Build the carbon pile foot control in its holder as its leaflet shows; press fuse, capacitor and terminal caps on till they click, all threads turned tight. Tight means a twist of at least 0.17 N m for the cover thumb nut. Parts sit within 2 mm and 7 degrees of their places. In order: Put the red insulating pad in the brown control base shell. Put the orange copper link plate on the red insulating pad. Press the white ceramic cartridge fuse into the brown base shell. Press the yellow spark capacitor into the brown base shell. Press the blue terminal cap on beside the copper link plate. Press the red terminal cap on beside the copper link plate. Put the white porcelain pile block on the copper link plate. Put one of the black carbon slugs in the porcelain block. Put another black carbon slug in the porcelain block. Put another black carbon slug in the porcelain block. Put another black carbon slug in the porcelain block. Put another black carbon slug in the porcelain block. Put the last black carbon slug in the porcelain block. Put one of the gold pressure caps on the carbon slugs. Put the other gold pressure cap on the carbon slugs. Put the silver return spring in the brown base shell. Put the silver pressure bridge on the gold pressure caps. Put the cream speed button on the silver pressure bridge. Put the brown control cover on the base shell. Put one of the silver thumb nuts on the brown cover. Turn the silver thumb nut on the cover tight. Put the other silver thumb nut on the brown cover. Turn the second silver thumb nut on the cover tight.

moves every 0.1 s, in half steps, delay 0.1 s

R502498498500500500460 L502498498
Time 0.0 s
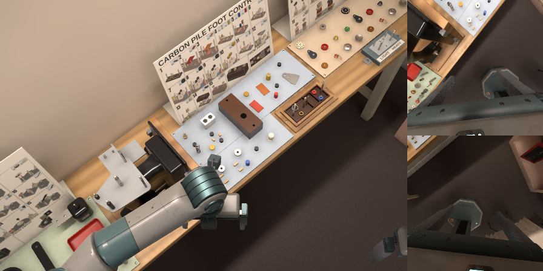C564 R587739291500600500600500497128e670687289 L483759315500600500600500497128e415712269

R502500500500500500460 L500494496
R500502504500500500460 L498486494
R499512516500500500468 L489470483
R498524532 L478450472
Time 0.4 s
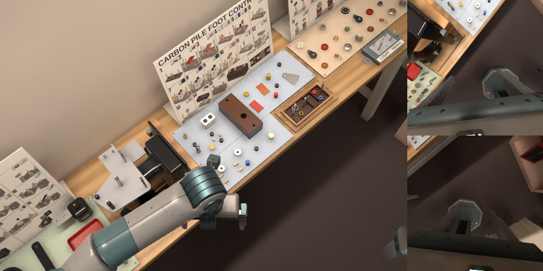C564 R587740292500600500600500497056e670687289 L482757314500600500600500497128e414711268

R496540552 L463432455e475458458
R493552571 L450422442e468450442
R490562585 L443416434
R491566591 L439414428e462458427
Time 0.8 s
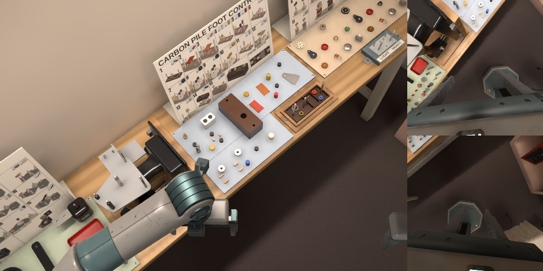C564 R586747302500600499600500497056e669694292 L475746307500600500600500497128e409705260

R489568595 L439414428e467462428
R491570595 L436414427
R492562585 L441420430
R495550567 L447428438e480480445
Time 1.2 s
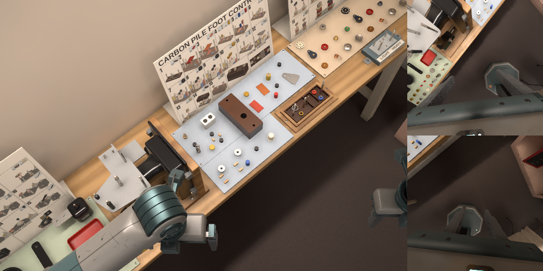C564 R584758318500600499600500497056e665702296 L465732295500600501600500497128e403700248

R496538552 L454434443e482468441
R499524536 L458440449e486460441
R500516522 L462446453e487458439
R501508512 L465452456e489460439
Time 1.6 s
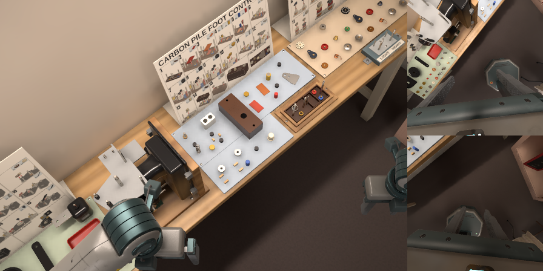C564 R583763324500600499600500497056e663705297 L458724288500600500600500497128e401696240

R500504506 L467456456e491460436
R500500504 L465464456e493464436
L465470456e493472438
L471480466e494482450
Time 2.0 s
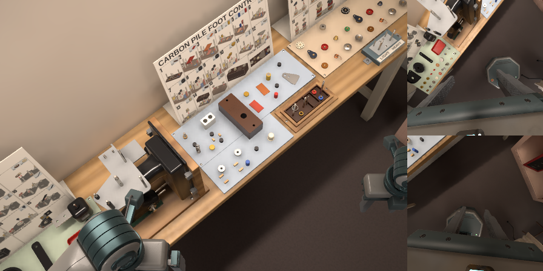C564 R583764326500600500600500497056e663706298 L452717281500600500600500497128e399690229

L482488475e495490466
hold
hold
R502500498
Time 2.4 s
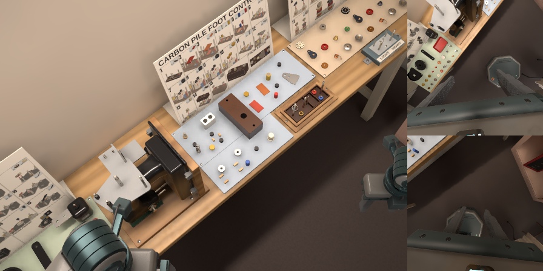C564 R583764326500600500600500497056e663706298 L449715278500600500600500497128e398688222

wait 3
L502498498
hold
R504496496 L504496496
hold
hold
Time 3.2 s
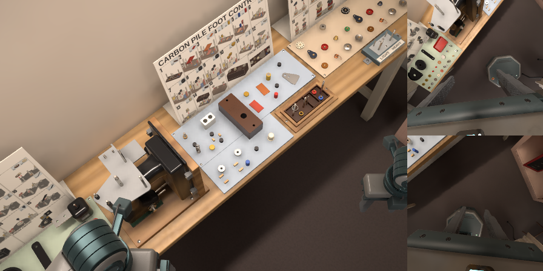C564 R583764326500600500600500497056e663706297 L449715278500600500600500497128e398688222

hold
hold
hold
B504500502
B511499506
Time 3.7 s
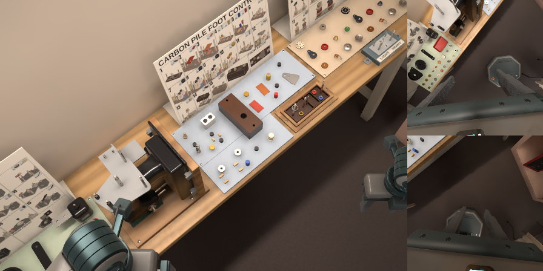C564 R583764326500600500600500498056e663706298 L449715278500600500600500498128e398688223

B519498510
B526498514
B533498518
B539498521
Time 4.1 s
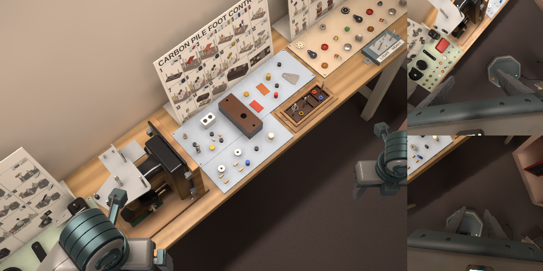C564 R579764336500600500600500501056e660706308 L447715283500600500600500501128e398687225

B544497524
B548497527
B553497529
B556497530
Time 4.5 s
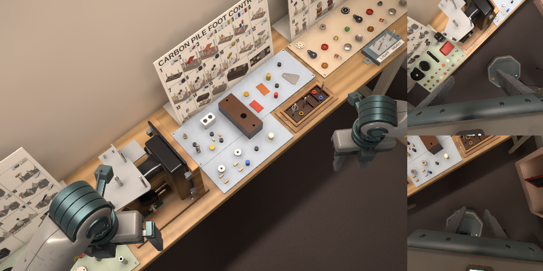C564 R567764360500600500600500510056e650706342 L440715296500600500600500510128e397687235

B558497532
B558497532
B558497532
B557497531
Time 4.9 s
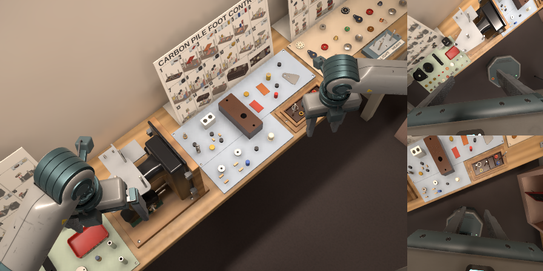C564 R551764386500600500598500520056e635706376 L431715309500600500598500520128e394688244

B555497530
B552497529
B548497527
B543497523
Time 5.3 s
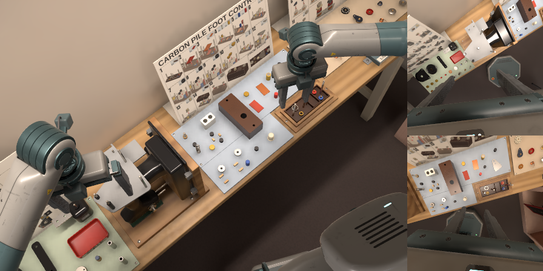C564 R535764408500600500596500528056e619706405 L422715321500600500596500528128e391688252

B538497520
B531498517
B524499513
B517499509
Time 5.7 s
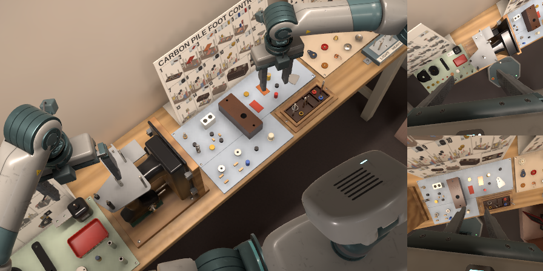C564 R524764421500600500594500533056e609706422 L416715328500600500594500533128e388688257

B509499506
hold
hold
hold
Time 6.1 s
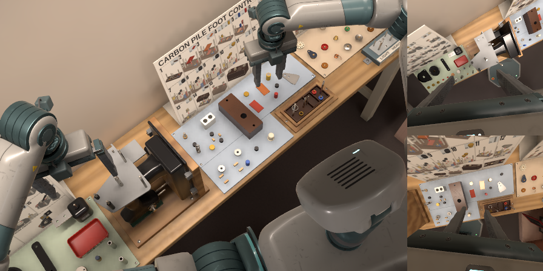C564 R522764422500600500594500534056e607706425 L415715328500600500594500534128e388688258

hold
hold
R502524500500504500500
R502548500500512500500
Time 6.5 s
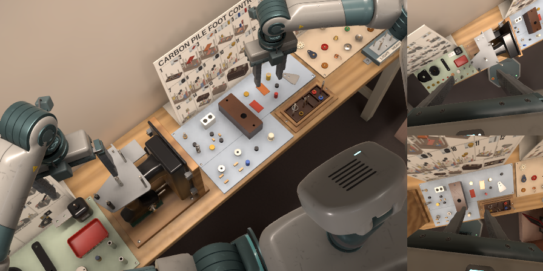C564 R522765422500600500594500534056e607706425 L415715328500600500594500534128e388687258

R498576502500532500500
R493592509500556500500
R485604513500580500500
R481608515500598500500
